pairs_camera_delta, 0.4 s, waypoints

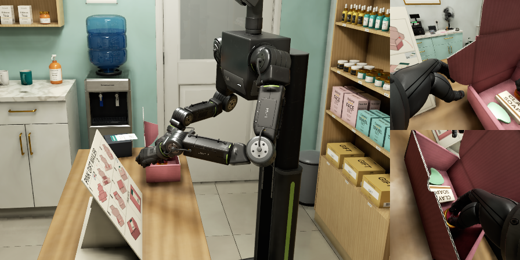R -134 127 1914, -9 93 36, -75 18 -64, 10, tips 11 28 104, 20 51 105, 5 51 105, -8 34 55, -18 33 50. L -178 122 1693, -12 55 83, 99 9 9, 28, tips 12 -19 104, 20 -60 106, 5 -60 105, -8 -33 56, -18 -33 50. Base. Camera 768, 1 -95 -32

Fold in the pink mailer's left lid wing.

R: position x=+0 y=+11 z=+5 rotation rx=+0.2 ry=+0.1 rz=-0.2 grip=+1 thumb thumb_x=+5 thumb_y=+0 thumb_z=+1 index index_x=+1 index_y=+1 index_z=+1 middle middle_x=+0 middle_y=+0 middle_z=+0 ring ring_x=+0 ring_y=+0 ring_z=+0 little little_x=+1 little_y=+0 little_z=+0 | L: position x=+10 y=+1 z=+1 rotation rx=+0.2 ry=+1.5 rz=+1.7 grip=-1 thumb thumb_x=+0 thumb_y=-1 thumb_z=+0 index index_x=-1 index_y=+0 index_z=+0 middle middle_x=+0 middle_y=+0 middle_z=+0 ring ring_x=+0 ring_y=+0 ring_z=+0 little little_x=+0 little_y=+0 little_z=+0 | base forward=+0 left=+0 turn_left=+0.0
